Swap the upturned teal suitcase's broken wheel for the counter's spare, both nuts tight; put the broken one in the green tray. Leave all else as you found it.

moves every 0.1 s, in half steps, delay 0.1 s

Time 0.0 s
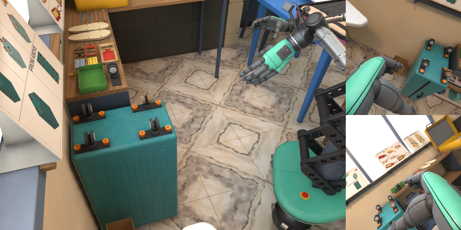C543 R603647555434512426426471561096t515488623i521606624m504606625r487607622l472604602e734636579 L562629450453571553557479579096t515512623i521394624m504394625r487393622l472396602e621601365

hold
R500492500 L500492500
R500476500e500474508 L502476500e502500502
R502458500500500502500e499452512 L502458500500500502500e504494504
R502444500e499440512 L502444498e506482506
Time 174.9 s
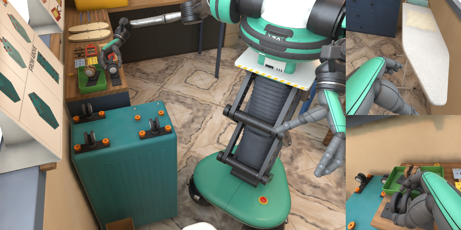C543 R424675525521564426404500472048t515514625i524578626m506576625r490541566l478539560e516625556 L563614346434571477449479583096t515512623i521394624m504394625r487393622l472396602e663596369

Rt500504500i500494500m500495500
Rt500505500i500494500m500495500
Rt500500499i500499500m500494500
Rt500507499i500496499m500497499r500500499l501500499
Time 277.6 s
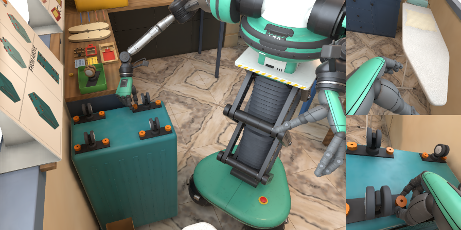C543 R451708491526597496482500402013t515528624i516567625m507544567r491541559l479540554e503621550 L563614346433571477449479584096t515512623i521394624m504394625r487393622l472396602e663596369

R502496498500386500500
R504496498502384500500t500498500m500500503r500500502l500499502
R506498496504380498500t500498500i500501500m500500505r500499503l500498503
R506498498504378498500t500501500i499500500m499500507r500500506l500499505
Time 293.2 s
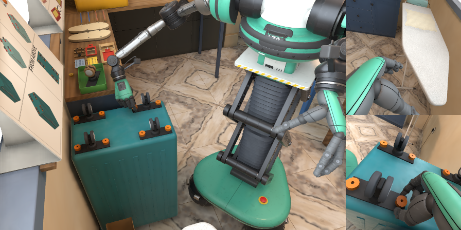C543 R450708491525597507529499404016t516525624i516568626m507544568r490540561l478540555e496622542 L563614346434571477449480583096t515512623i521394624m504394625r487393622l472396602e663596369

R506498496502376498500m500500502r500500502l500500502
R506498496502374498500t499501500i499498500m500500506r500501505l501499505
R502496496502406498500t499505500i499494499
R500496498502454500500
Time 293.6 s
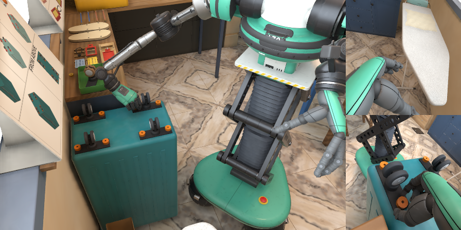C543 R451708491511597523590500457016t515525624i515569626m507544572r490540564l479539558e487625523 L563614346434571477449479583096t515512623i521394624m504394625r487393622l472396602e663596369

Rt500504500i500494500r500500501l500500501
Rt500501500i500501500
Rt501504499i501496499r500500499l500500499
Rt501509498i502491497m500500497r500500497l500500497
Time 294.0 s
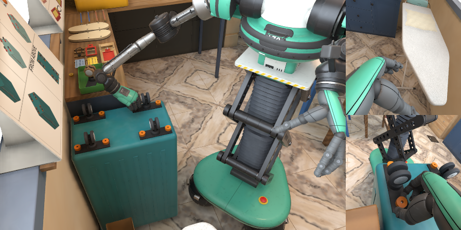C543 R450707491509597524594500467012t515528624i515565625m507544574r490540566l479539560e486626520 L563614346434571477449479584096t515512623i521394624m504394625r487393622l472396602e663596369

Rt501514496i502486496
R500500500500514500500m500500497r500500497l501500497
R500500502500558500500m500500497r500500497l501501497
R498500504498600500500m500500497
R496500504498618500500t502514496m500500497r500500497l500500498
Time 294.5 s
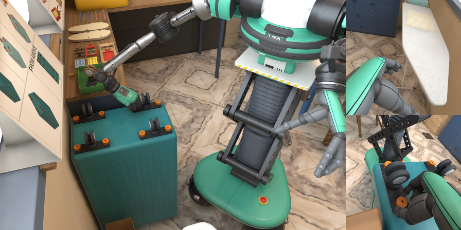C543 R451708491512596523588500453010t515529624i516563625m507544571r490540562l479539556e487626521 L563614345434571477449479583096t515512623i521394624m504394625r487393622l472396602e663596369

R494498504498618500500m500500497r500500497l500500498
R496498504498614502500e552474604
R496500504498612502500i502487496m500500497r500501497l500501498
R498500504498616502500
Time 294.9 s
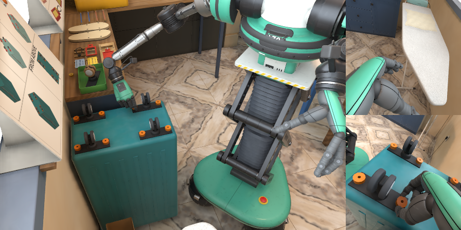C543 R451708491525596507527500404009t515530624i515564625m507544567r491540559l479540553e495623540 L563614346433571477449479584096t515512623i521394624m504394625r487393622l472396602e663596369

R498500506498622502500t502511497i502488496m500500498
R500498506498592502500t500505499i500495499m499500500r500500501e559472562
Rt499500500i499500500m500500502r500499501l500499501
R498500498500476500500t499499500i499501500m500500502
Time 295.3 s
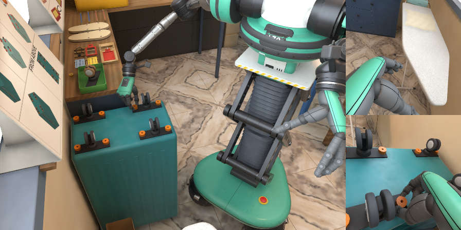C543 R451707491523597488453500412009t516530624i516565625m507544565r491541557l479541552e509617556 L563614346433571477449479583096t515512623i521394624m504394625r487393622l472396602e663596369

R498502496500418500500t500498500i500501500
R498500494500388500500t500497500i501501500
R498496496500384500500t500497500i501502500
R500496498502384500500
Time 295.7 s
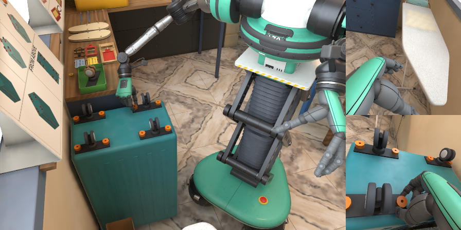C543 R451708491526597497492499400013t515527624i515567625m507544567r491540558l478540553e501621549 L563614346434571477449479584096t515512623i521394624m504394625r487393622l472396602e663596369

R502496498502380498500m500500501r500500502l500500501
R504498496502378498500t500499500i499501500m500499504l501500503
R506498496502374500500t500499500i499501500m500500505r499501505l501499503
R504496498502390500500t500504500i499496500m499500506r499500507l500499506
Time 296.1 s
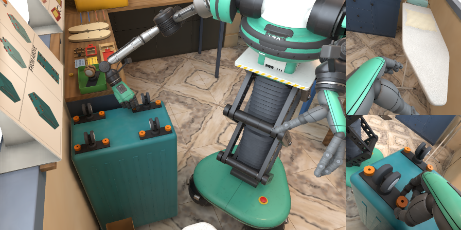C543 R451708491519597517567499426016t515525624i516568625m507544568r491540560l478540554e489625528 L563614346434571477449479583096t515512623i521394624m504394625r487393622l472396602e663596369

R502496500504434500500
Ri500495500r500500503l500500503
Rt500503500i501494500m500500501
Rt500499500
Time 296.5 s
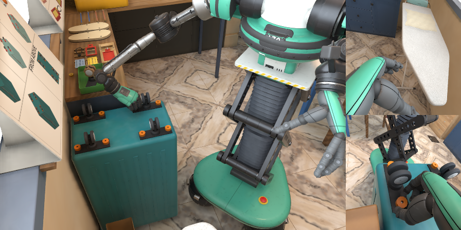C543 R451707491508597525595500468011t515528624i515566626m506544574r490540566l478539560e486626520 L563614345434571477449479583096t515512623i521394624m504394625r487393622l472396602e663596369

R500500500500502500500t500503499i500495498
R498500500500520500500t501509498i501491497m500500498r500500497l500501498
R496500502500564500500t502515496i502487495m500500497l501500497
R496500504498604500500r500500497l501501497
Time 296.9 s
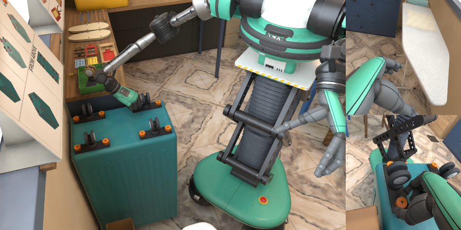C543 R451707491509596525593500463010t515528624i515563625m506544574r490540566l479539559e486626520 L563614345434571477449479583096t515512623i521394624m504394625r487393622l472396602e663596369

R494498504498618500500i502486496m500500497r500500497l501501497
R496498504498618500500m500500497r500500497
R496498504498616502500m500500497r500500497l500500498
R498498504498616502500m500500497r500500497l500500498e566470603
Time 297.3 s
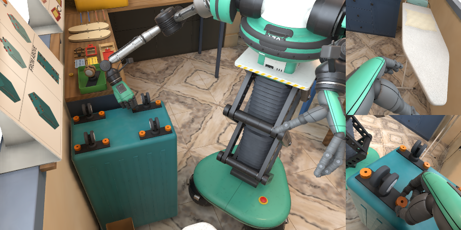C543 R451708491524596512543500410009t515530624i516563625m506544570r490540561l479540555e492624535 L563614346433571477449479584096t515512623i521394624m504394625r487393622l472396602e663596369

R498500506498620502500
R498500506498620502500t501510497i501489496m500500498l500500498
R500498506498582502500t500504499i500496499m500500501r500500501l501500500
R500498502498530502500t499500500i500501500l500500501
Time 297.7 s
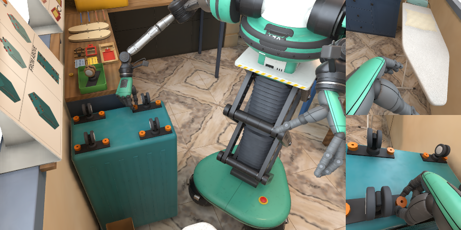C543 R451708491525596491463501407009t516530624i516563626m506544567r490540559l479540553e507619554 L563614346433571477449479584096t515512623i521394624m504394625r487393622l472396602e663596369

R496500498500462500500t500498500
R496500496502410500500t500498500i500501500
R498498496500386500500t500497500i500501500
R500498496500386500500t500496500i500503500
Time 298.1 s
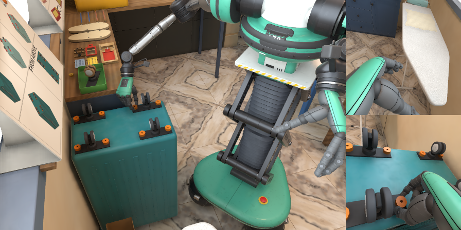C543 R451708491525597494476500403012t515528624i516566626m506544568r490540560l478540554e505620551 L563614346433571477449479583096t515512623i521394624m504394625r487393622l472396602e663596369

R502498496500386498500
R504496498502384500500t500499500
R506496496502382500500i500502499m500500502r500500502l500500502
R506498498502378500500t500500501m500499503r500501503
